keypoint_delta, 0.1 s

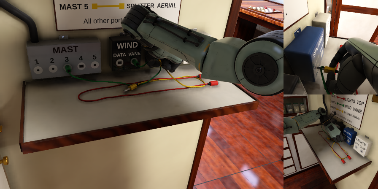R 93 365 800, -11 87 48, 98 1 21, 2, tips 20 40 129, 24 68 131, 8 54 76, -14 52 67. Camera 415, 3 52 85, 100 -6 0

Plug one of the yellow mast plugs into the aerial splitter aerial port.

R500502497502492512493492510t504516493i503485492m500500499r500500499
